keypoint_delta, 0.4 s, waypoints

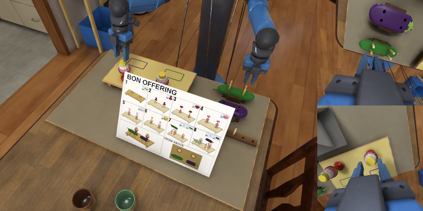R -189 674 790, -10 98 -14, -82 0 58, 43. L 377 743 685, 0 100 0, -95 0 32, 20. Base. Camera 1595, -3 80 60, 100 3 0

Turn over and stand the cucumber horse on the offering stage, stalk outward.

R500501500500499499499499499 L502495496458499490542500512 B500500500
